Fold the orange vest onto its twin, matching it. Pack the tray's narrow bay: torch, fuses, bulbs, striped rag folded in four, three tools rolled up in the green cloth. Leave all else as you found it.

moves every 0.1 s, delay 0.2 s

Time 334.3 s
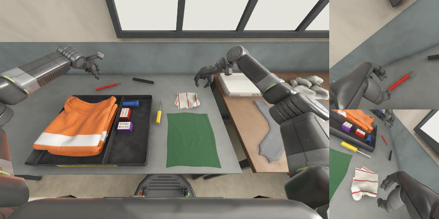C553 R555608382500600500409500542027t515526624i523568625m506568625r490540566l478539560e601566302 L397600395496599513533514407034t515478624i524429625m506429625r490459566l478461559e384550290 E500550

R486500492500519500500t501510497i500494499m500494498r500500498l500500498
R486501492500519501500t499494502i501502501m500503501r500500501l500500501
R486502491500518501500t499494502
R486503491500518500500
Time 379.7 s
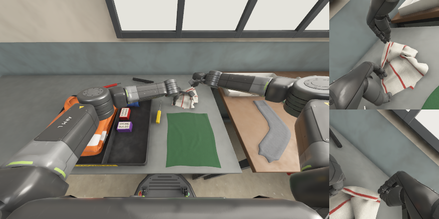C553 R549621398495597526484474595000t515542624i525549626m505542622r490543556l478542551e601552304 L518633374500600501471501404045t514484625i524424626m506423625r490460566l479461560e441571315 E500550

Lt501495500i500506500m500504500
Lt501495500i500506500m500504500
Lt501494500i500506500m500504500
Lt501494500i500506500m500504501
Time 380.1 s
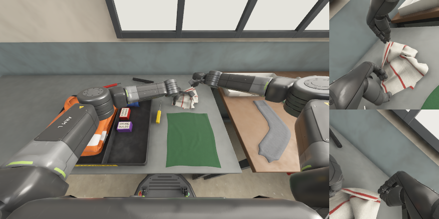C553 R549621398495597526484474595000t515542624i525549626m505542622r490543556l478542551e601552304 L518633374500600501471501404036t514482625i524432626m506429625r490460566l479461560e441571315 E500550

L498503499t501493500i500506500m500504501
Lt501493500i500507500m500505500
L498504499t501493499i500507499m500506499
Lt501493499i500507499m500506499
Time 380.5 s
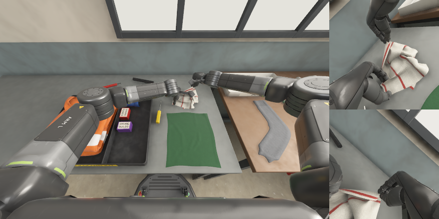C553 R549621398495597526484474595000t515542624i525549626m505542622r490543556l478542551e601552304 L518633374500600501471501404026t514478625i524439626m506434626r490460566l479461560e441571315 E500550

Lt501494500i500506500m500505500
Li500505500m500505500
Lt500495500i500506499m500505500
L499504500t500493500i500506499m500505500
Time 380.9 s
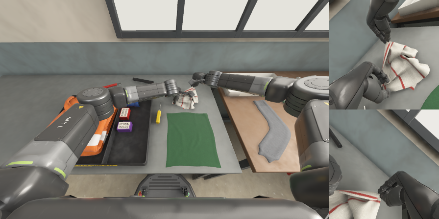C553 R549621398495597526484474595000t515542624i525549625m505542622r490543556l478542551e601552304 L518633374500600501471501404015t515473624i524446626m506440625r490460566l479461560e441571314 E500550

Lt500493500m500505500
Lt500493500m500505500
Lt501498500m500506500
Lm500506499
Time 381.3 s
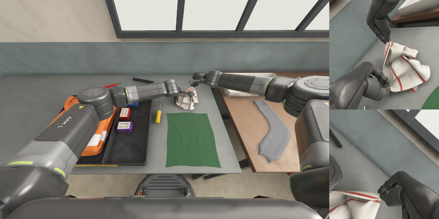C553 R549621398495597526484474595000t515542624i525549625m505542622r490543556l478542551e601552304 L518633374500600502471502404003t514468625i524453624m506446626r490460566l479461560e441571315 E500550

Lt501493499i499501500m500502499
Lt502479493i497507497m499507495r500500498l500500498
Lt504467486i495512494m499512492r500500497
Lt506462481i494516492m498516490r500500497l500500497
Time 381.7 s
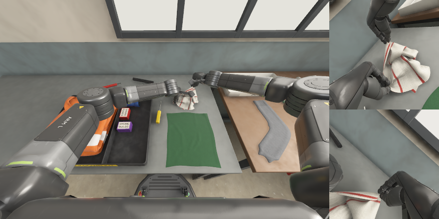C553 R549621398495597526484474595000t515542624i525549625m505542622r490543556l478542551e601552304 L518633374500600502471502404000t514467625i524453625m506450626r490460566l479461560e441571314 E500550

Lr500500497
Lr500500497l501499498
Lr500500497l501499498
Lr500500497l500499498
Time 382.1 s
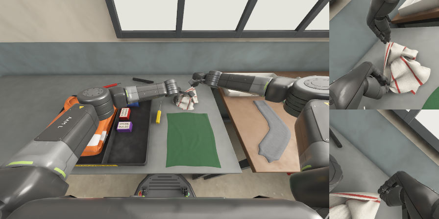C553 R549621398495597526484474595000t515542624i525549625m505542622r490543556l478542551e601552304 L518633374500600502471502404000t513464624i523453625m506451624r490460563l479460557e441571314 E500550

L498504498l500500498
Lr500499497l500500498
Ll500499498
Lr500499498l500499498
Lr500499499
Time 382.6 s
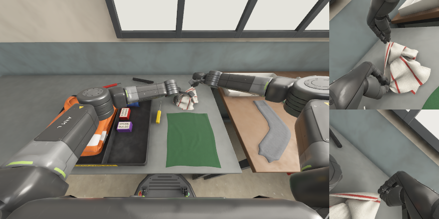C553 R549621398495597526484474595000t515542624i525549625m505542622r490543556l478542551e601552304 L518633374500600502471502404000t513464624i523453625m507451624r490459558l478459553e441571314 E500550

L499505498
Lr499499499
Lr499499499
Lr500499499
L498504498
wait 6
R501495496 L498500498501502500500
R502490493500500499500 L498494498501504500500
R504484489500500498500 L497485498502506500500
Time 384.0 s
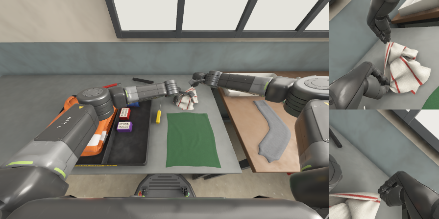C553 R549621398495597526484474595000t515542624i525549625m505542622r490543556l478542551e601552304 L518633374500600502471502404000t513464624i523453625m507451624r490457556l478458551e440571314 E500550

R505479485500500497500 L497475499503509500500
R507475481500500497500 L496467499504512500500
R507471479 L496462498504514501500
R507471479500500498500 L497460498505515502500t506464482e486476503
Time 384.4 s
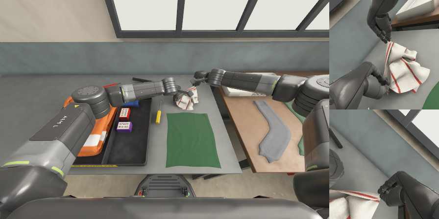C553 R551616393498597526483474595000t515542624i526549626m505542622r490543556l478542551e605549301 L517629374500600504463504407000t513464624i523453625m507451624r490457556l478458551e437568314 E500550

R506471480e515482486 L497459498505516502500e486475502
R505472482501499499500e513484486 L497461497506517502500e486477501
R505472483502500500500e514488485 L497461496506517502500
R504473483502500500500e513490485 L497461495507517503500
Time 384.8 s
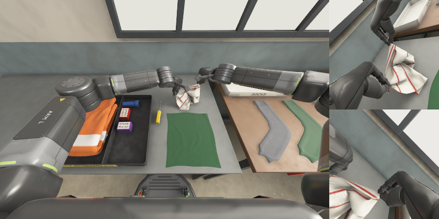C553 R554605386500597526483474595000t515542624i526549626m505542622r490543556l478542551e612543296 L516614374500599511445509417000t514461624i522457623m507450625r490457556l478458551e431560316 E500550

R504473483502500500500e512489485 L498461494507517503500
R503470484502500500500 L498459494507515503500
R503471483502500500500 L498461492506514503500
R501469483502500500500 L498461492505512503500
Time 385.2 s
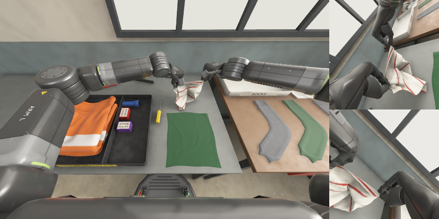C553 R556592379500596529482471594000t515542624i526549626m505542622r490543556l478542551e618536287 L516596372500598522425514436000t514461624i522457623m507450625r490457556l478458551e424548315 E500550

R501468482502500500500 L498460492504511502500
R501467482 L498461490504510502500
R501466482501499500500 L497461489504509502500
R500469484502500500500 L498466488504507502500e497479497
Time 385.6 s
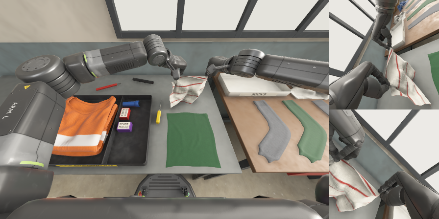C553 R557582373500595532483469593000t515542624i526549626m505542622r490543556l478542551e621534283 L515583370500596528416515449000t514461624i522457623m507450625r490457556l478458551e422544315 E500550

R500474487 L498472489503505502500e497483497
R499480490e502491493 L499479492502503502500e500488498
R499485493 L499485494t506469484e500494499
R499491495 L499491496e500495499
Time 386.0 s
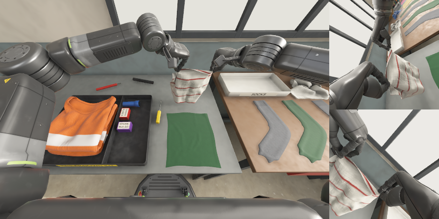C553 R558570367500594534483466593000t515542624i526550626m505542622r490543556l478542551e624531278 L515569367501594533410515459000t513459623i522456623m507450625r490457556l478458551e420536313 E500550

hold
hold
hold
hold
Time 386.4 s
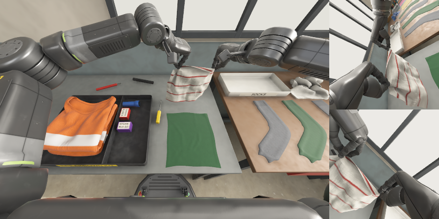C553 R558566366500594534483467593000t515542624i526550626m505542622r490543556l478542551e624529277 L515565365500594534410514460000t513458623i522456623m507450625r490457556l478458551e420534313 E500550

Li495513493
hold
L498499499
hold
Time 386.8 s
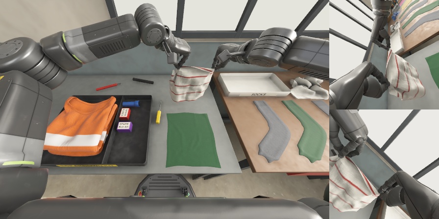C553 R558567366500594534483467593000t515542624i526550626m505542622r490543556l478542551e624529277 L515566365500594534410514460000t513458623i522456623m507450625r490457556l478458551e420534313 E500550

hold
hold
hold
hold
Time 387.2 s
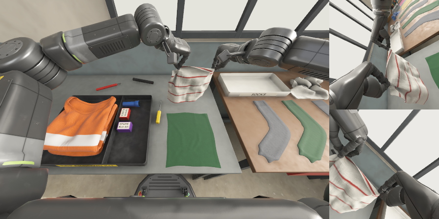C553 R558567366500594534483467593000t515542624i526550626m505542622r490543556l478542551e624529277 L515566365500594534410514460000t513457623i523457623m507450625r490457556l478458551e420534313 E500550

hold
hold
hold
hold
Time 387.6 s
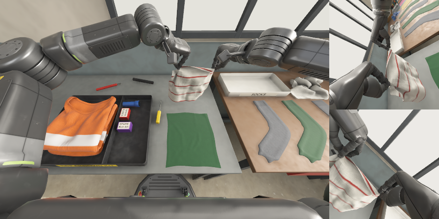C553 R558567366500594534483467593000t515542624i526550626m505542622r490543556l478542551e624529277 L515566365500594534410514460000t513457623i523457623m507450625r490457556l478458551e420534313 E500550

hold
hold
hold
hold
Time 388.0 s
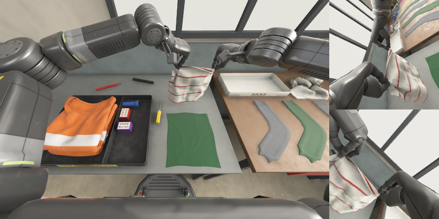C553 R558567366500594534483467593000t515542624i526550626m505542622r490543556l478542551e624529277 L515566365500594534410514460000t513457623i523457623m507450625r490457556l478458551e420534313 E500550

hold
hold
hold
hold
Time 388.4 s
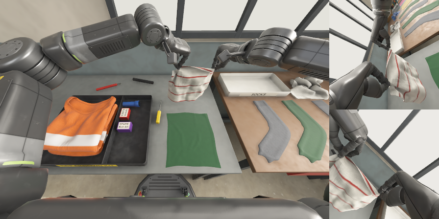C553 R558567366500594534483467593000t515542624i526550626m505542622r490543556l478542551e624529277 L515566365500594534410514460000t513457623i523457623m507450625r490457556l478458551e420534313 E500550

hold
hold
hold
hold
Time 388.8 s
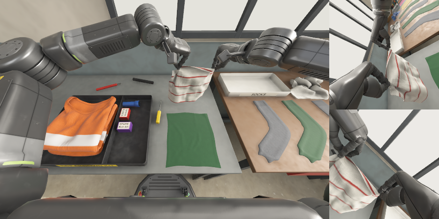C553 R558567366500594534483467593000t515542624i526550626m505542622r490543556l478542551e624529277 L515566365500594534410514460000t513457623i523457623m507450625r490457556l478458551e420534313 E500550

hold
hold
hold
hold
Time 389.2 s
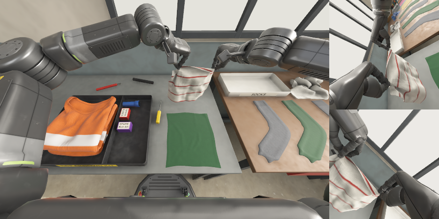C553 R558567366500594534483467593000t515542624i526550626m505542622r490543556l478542551e624529277 L515566365500594534410514460000t513457623i523457623m507450625r490457556l478458551e420534313 E500550

hold
hold
hold
hold
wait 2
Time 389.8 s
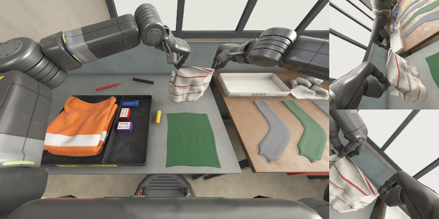C553 R558567366500594534483467593000t515542624i526550626m505542622r490543556l478542551e624529277 L515566365500594534410514460000t513457623i523457623m507450625r490457556l478458551e420534313 E500550

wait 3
R501499497 L500499497
R503500494 L502500494501500500500
R505501491 L505501491
R507502489 L507502489
R509504487501500499500 L510504487500501500500
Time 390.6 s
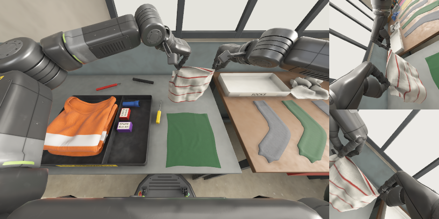C553 R558567365500594534483467593000t515542624i526550626m505542622r490543556l478542551e625530276 L515566365500594534410515460000t513457623i523457623m507450625r490457556l478458551e420534313 E500550

R511507486 L511507486
R509512490 L509511491
R505515497 L505515497
R501516506 L502516506
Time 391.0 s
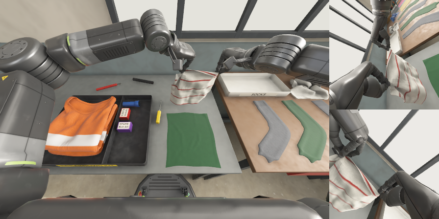C553 R563570360500594535483466592000t515542624i526550626m505542622r490543556l478542551e629533270 L520568360500594534409515461000t513457623i523457623m507450625r490457556l478458551e423535314 E500550

R500515512 L499516512
R499514514 L499514514
R499514515 L499514515
R499513514 L499513514
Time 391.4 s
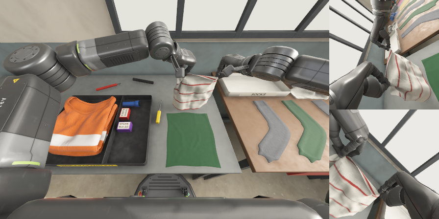C553 R564575362500594534483466592000t515542624i526549626m505542622r490543556l478542551e628535272 L521574362500594534409515461000t513457623i523457623m507450625r490457556l478458551e424538315 E500550

R499513515500500500500 L499513515
R499513515499500500500 L499513515500500500500e506507502
R499513516e492499513 L499513516499500500500e507506502
R500512516499500500500 L499512516498500500500e509505502
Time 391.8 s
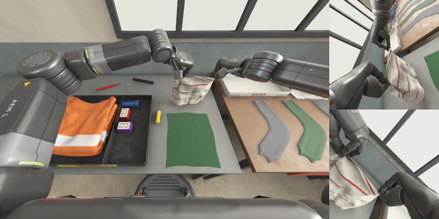C553 R564582368500594534483466593000t515542624i526549626m505542622r490543556l478542551e626536276 L521580368500594534409514461000t513457623i523457623m507450625r490457556l478458551e426542315 E500550

R499511516498500500500 L499512517498500500500
R499512516498500500500 L499512516
R499513516498500500500 L499513516498500500500m498516490
R499512516 L499512516
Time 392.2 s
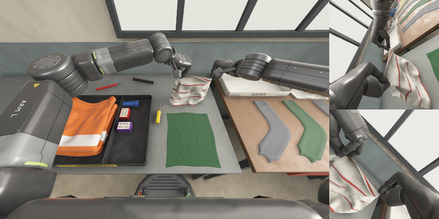C553 R564587375500595532483468593000t515542624i526549626m505542622r490543556l478542551e623536281 L521585375500595532409513460000t513456622i523457623m507451625r490457556l478458551e429544316 E500550

R499512516499500500500 L499513516499500499500m498516490
R499513516 L499513516499500499500t506473486i496508495m499515491
R499513515499500500500 L499513515t506474486
R499513515 L499513515499500500500t505475487m499514491
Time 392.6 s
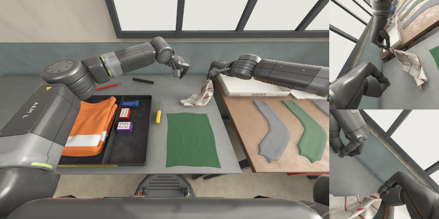C553 R564593383500596529483471594000t515542624i526549626m505542622r490543556l478542551e618538287 L521592383500596530409513460000t514455622i523457623m506451625r490457556l478458551e434550317 E500550

R499513515499500499500 L499513515t504477488i495508496r499499499l500499499
R499513515 L499514515t503486492i497504498m499509494r500499498l500499498
R499513515499500500500 L499514515500500500500t503494497i498501500m500505497r500499498
R499514515 L499514515499500500500t502503500i500498501m501501499r500499498l500499498
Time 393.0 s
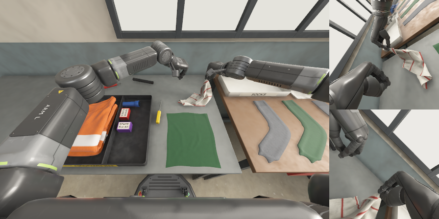C553 R564599388500596528482472594000t515542624i526549626m505542622r490543556l478542551e615540291 L521597388500596528409512460000t514453622i524455623m505451625r490457556l478458551e438553317 E500550

R499513515 L500513515t502505501i501497501m502500500r500500501l500500501
R499512512500500500500 L499511513r500501503l501502503
R499509510 L499510510500499500500r500502505l501502504
R499507507 L499507507t501502500m499500500l501502503
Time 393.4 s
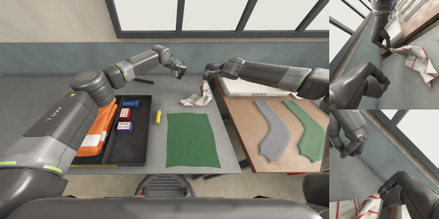C553 R564605395500596527482474595000t515542624i526549626m505542622r490543556l478542551e611542296 L521603395500596527409511460000t514456622i524453625m505450625r490456554l478457549e446557317 E500550

R499504505500500500500 L499505504500500500500r500501503l501501502
Ll501500502
R499499500 Ll500500501
Li502496501l500500501
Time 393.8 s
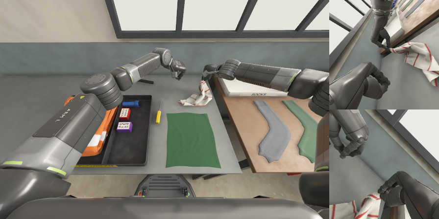C553 R564608398500596527482474595000t515542624i526549626m505542622r490543556l478542551e608544298 L521607398500596526409511459000t513458622i524454624m505450625r490458559l479460553e451559316 E500550

Lm501501500
L499499499
hold
R499499499
Lt501502501i502493503
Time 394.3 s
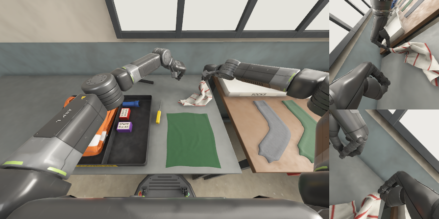C553 R564608399500596527482474595000t515542624i526549626m505542622r490543556l478542551e608545298 L521607399500596527409511460000t513459622i524454624m505450626r490459560l478460555e451559316 E500550

Lt501513504i505479505m500494502r500501502l501501501
Lt499527504i503463504m501473505r500503525l502505513
Lt500543501i500457499m499460503r497478555l501496538
Lt501542497i496468497m498455498r496440556l496464550
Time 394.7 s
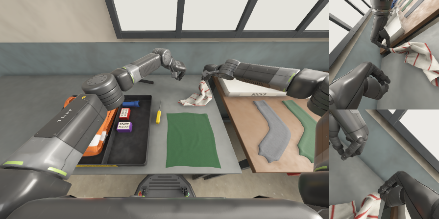C553 R564608399500596527482474595000t515542624i526549626m505542622r490543556l478542551e608545298 L521607399500596526409511460009t514467624i528439628m505446627r490460562l479461556e452559316 E500550

Lr496439532l492432531
Lt501512498i496486496r500462506l494446509
Lt500503499i497492497m500494498r501485498
Lr501491498l499491495
